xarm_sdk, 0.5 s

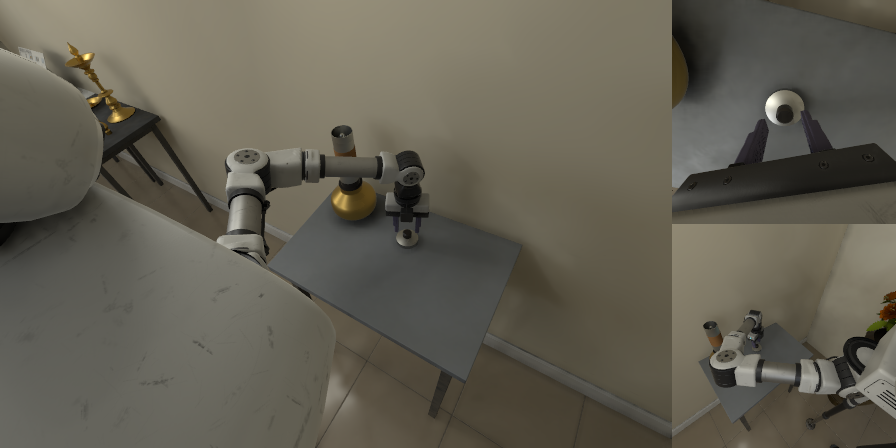R 740 -29 63, 0 1 -100, 34 -94 -1, 46. Base. Camera 192 -253 807, 49 43 -76, 50 -85 -16
arm.set_servo_cartesian([739.7, -28.9, 63.2, -179.6, -0.1, 20.1])
arm.set_gripper_position(359)
base.move(0.0, 0.0, 0.0)

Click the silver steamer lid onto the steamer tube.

arm.set_servo_cartesian([739.8, -29.4, 40.3, -179.8, -0.1, 20.2])
arm.set_gripper_position(290)
